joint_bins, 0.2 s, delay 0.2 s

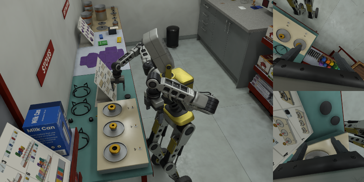R joints 77 111 -86 131 94 -75 -43, 252 -402 153, 7 13 -99, -88 48 0, 80. L joints 162 54 -124 94 -49 115 -143, 330 310 490, 0 0 -100, 0 100 0, 110. Torso joints 432. Base. Camera 750 1030 1285, -33 -72 -61, -88 46 -6

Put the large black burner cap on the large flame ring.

123 139 105 117 129 142 66 185 128 127 128 127 128 129 128 255 127 128 128 128
